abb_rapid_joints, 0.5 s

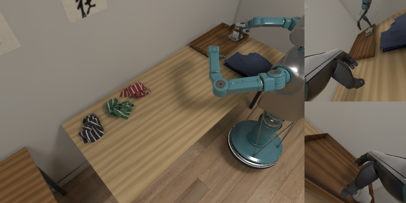R joints 93 50 -86 94 46 -57 58, 664 -266 152, 21 0 -98, 98 -2 21, 92, tips 15 -7 125, 21 100 126, 4 100 126. L joints 77 51 -59 101 81 -57 -5, 574 175 171, 11 -13 -99, -65 74 -17, 46, tips 15 -17 124, 21 -77 125, 4 -77 125. Torso joints 239. Base. Camera -118 1313 1223, 49 -39 -78, -64 -76 -2
T_ROB_R: MoveAbsJ [93.3,49.9,-85.9,94.2,45.6,-56.7,57.7], vmax, fine, tool0;
T_ROB_R: g_MoveTo 91.9;
T_ROB_R: Set_thumb [15.1,-6.6,124.6];
T_ROB_R: Set_index [21.0,100.1,125.9];
T_ROB_R: Set_middle [3.8,100.5,125.5];
T_ROB_L: MoveAbsJ [76.8,51.1,-59.4,101.4,81.3,-57.2,-4.8], vmax, fine, tool0;
T_ROB_L: g_MoveTo 45.8;
T_ROB_L: Set_thumb [14.6,-16.5,124.1];
T_ROB_L: Set_index [21.0,-77.3,125.1];
T_ROB_L: Set_middle [3.9,-77.4,125.0];
Set_torso [238.7];
Set_base [0.0,0.0,0.0];

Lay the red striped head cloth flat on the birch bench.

T_ROB_R: MoveAbsJ [93.3,49.8,-85.9,94.2,45.6,-56.9,57.8], vmax, fine, tool0;
T_ROB_R: g_MoveTo 91.4;
T_ROB_R: Set_thumb [15.2,-6.5,124.7];
T_ROB_R: Set_index [21.4,99.5,125.9];
T_ROB_R: Set_middle [3.9,100.0,125.5];
T_ROB_L: MoveAbsJ [76.7,51.2,-59.3,101.4,81.4,-57.1,-5.0], vmax, fine, tool0;
T_ROB_L: g_MoveTo 45.7;
T_ROB_L: Set_thumb [14.7,-16.3,124.1];
T_ROB_L: Set_index [20.9,-77.7,125.0];
T_ROB_L: Set_middle [3.9,-77.6,125.0];
Set_base [-9.3,142.2,-1.9];
